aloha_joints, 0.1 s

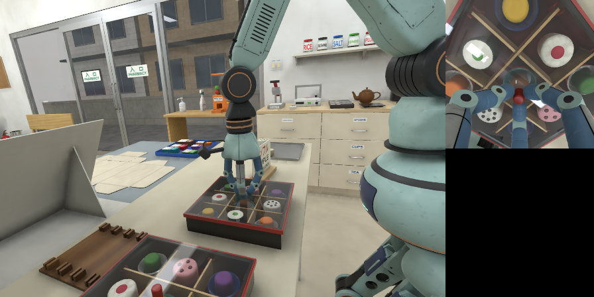R joints -24 27 122 -5 26 105, 358 167 62, -2 0 -100, 22 -97 0, 13, tips 0 -16 146, 12 7 146, -12 7 146. Torso joints 290. Base. Camera 196 653 320, 38 -88 -27, -92 -38 -7
[-0.413, 0.468, 2.121, -0.093, 0.462, 1.839, 0.09, 0.000, -0.016, 0.146, 0.012, 0.007, 0.146, -0.012, 0.007, 0.146, 0.290, 0.000, 0.000, 0.000]

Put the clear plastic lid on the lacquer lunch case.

[-0.413, 0.471, 2.121, -0.093, 0.459, 1.840, 0.41, 0.000, -0.039, 0.146, 0.034, 0.020, 0.146, -0.035, 0.020, 0.146, 0.290, 0.000, 0.000, 0.000]
